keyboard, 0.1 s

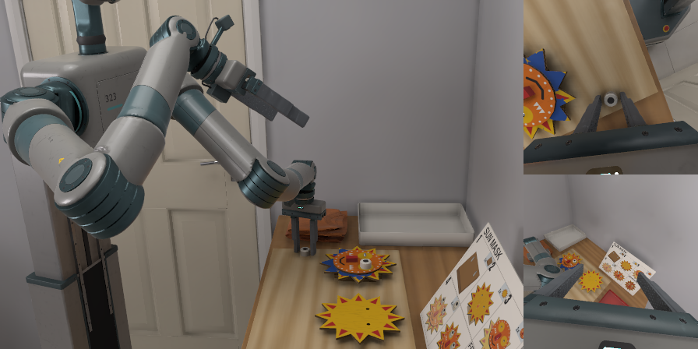R 30 272 1115, 74 63 25, 41 -11 -90, 128. L 91 835 1647, 0 100 0, -90 0 45, 44. Base. Camera 861, -2 33 94, 100 5 0

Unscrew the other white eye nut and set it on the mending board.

L> r11 w1 e4
